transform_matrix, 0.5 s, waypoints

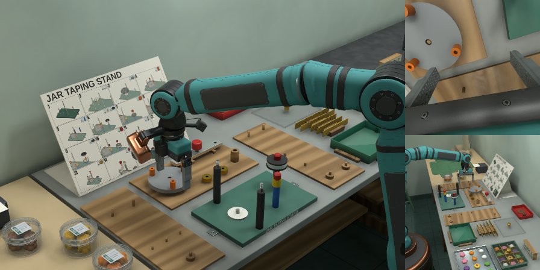R 727 116 76, 0 0 -100, -96 27 0, 110. Base. Camera -200 1247 997, 52 -71 -48, -81 -59 0
matrix: -0.274 -0.962 -0.004 0.727 -0.962 0.274 0.003 0.116 -0.002 0.005 -1.000 0.076; gripper: 0.110
base: 0.000 0.000 0.000

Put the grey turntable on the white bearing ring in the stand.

matrix: -0.189 -0.982 0.001 0.795 -0.982 0.189 -0.003 0.106 0.003 -0.001 -1.000 0.068
